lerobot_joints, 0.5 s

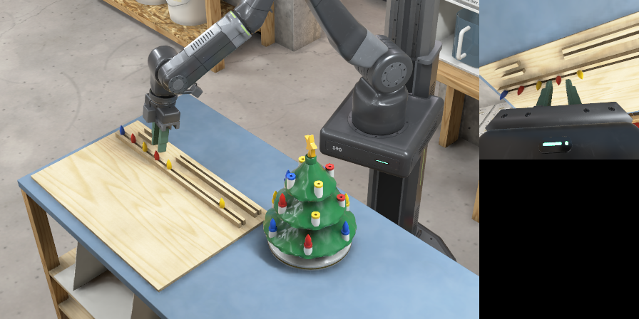R joints 39 45 75 2 48 -9, 488 -425 71, 17 -10 -98, 52 85 0, 26. Torso joints 479. Base. Camera 1756 582 1298, -67 -41 -63, -49 87 -4
{"j1.pos": 39.1, "j2.pos": 45.3, "j3.pos": 75.0, "j4.pos": 2.0, "j5.pos": 48.3, "j6.pos": -9.0, "grip.pos": 23, "t1.pos": 479.2, "forward.pos": 0.0, "left.pos": 0.0, "turn_left.pos": 0.0}

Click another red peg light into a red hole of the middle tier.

{"j1.pos": 39.1, "j2.pos": 48.3, "j3.pos": 75.1, "j4.pos": 2.2, "j5.pos": 45.2, "j6.pos": -9.2, "grip.pos": 23, "t1.pos": 479.3, "forward.pos": 0.0, "left.pos": -0.1, "turn_left.pos": 0.0}
